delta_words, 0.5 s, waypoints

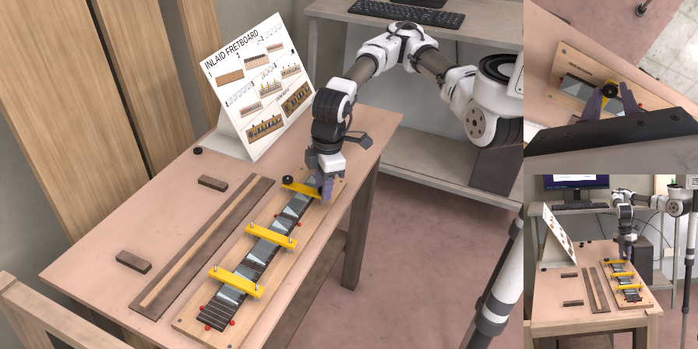R 131 691 818, 0 100 0, 24 0 -97, 32. Base. Camera 753, -1 62 79, 100 2 0

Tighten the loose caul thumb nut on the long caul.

R right 0 ccw 18
